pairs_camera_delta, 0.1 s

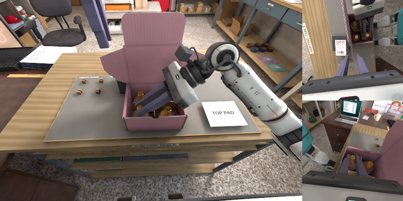R -34 26 400, -77 50 40, -17 -76 63, 21. L -124 -164 339, 5 64 77, 5 77 -64, 30. Base. Head -3 50. Camera 414, 0 -64 -77

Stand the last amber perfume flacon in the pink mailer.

R: position x=+0 y=+7 z=+8 rotation rx=+0.0 ry=+0.1 rz=+0.0 grip=+14 | L: position x=+0 y=+0 z=+0 | base forward=+0 left=+0 turn_left=+0.0 | head pan=+0.1 tilt=+0.0
